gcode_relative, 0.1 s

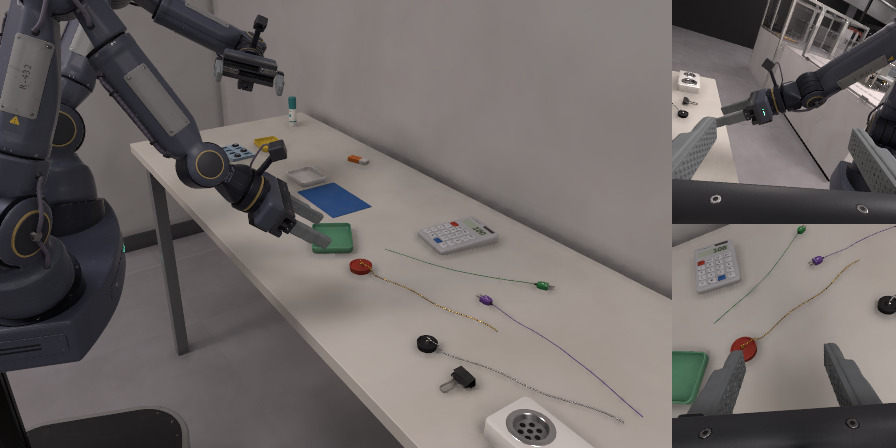R 530 -163 146, 80 2 -59, -4 -100 -9, 65. L 457 143 324, -9 -99 -7, -96 7 28, 110. Camera 358 -1026 618, 20 86 -47, 97 -23 0

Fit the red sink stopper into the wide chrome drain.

T1 G91 G1 X15.4 Y14.5 Z-12.2 A-0.5 B2.1 C-0.6 S64.9
